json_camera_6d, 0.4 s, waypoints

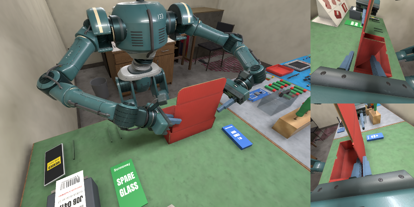R 80 62 525, 79 14 60, 43 58 -69, 6. L 252 6 591, -79 61 7, -40 -59 70, 49. Base. Camera 1330, -1 -77 -64
{"right": {"position": [0.080, 0.062, 0.525], "rotation": [0.441, -0.806, -0.395, 0.431, 0.577, -0.694], "gripper": 0.006}, "left": {"position": [0.252, 0.006, 0.591], "rotation": [-0.467, -0.531, -0.707, -0.395, -0.590, 0.704], "gripper": 0.049}, "base": [0.000, 0.000, 0.000]}

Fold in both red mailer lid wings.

{"right": {"position": [0.081, 0.061, 0.525], "rotation": [0.439, -0.806, -0.397, 0.433, 0.577, -0.693], "gripper": 0.004}, "left": {"position": [0.244, 0.014, 0.581], "rotation": [-0.466, -0.528, -0.710, -0.403, -0.587, 0.702], "gripper": 0.033}, "base": [0.000, 0.000, 0.000]}
